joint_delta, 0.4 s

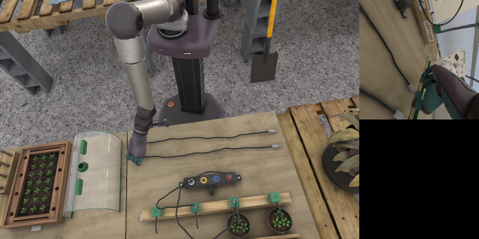R joints 3 61 1 106 17 -35 -52, 585 -59 27, 19 -49 -85, 94 35 0, 13, tips 18 27 106, 18 66 108, 7 43 74, -10 41 66, -21 39 59. Torso joints 829. Base. Camera 845 322 958, -44 -22 -87, -26 96 -11

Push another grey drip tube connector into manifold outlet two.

R490522501491532480496499t500502500i500498500m500500500l500500500 B500500500
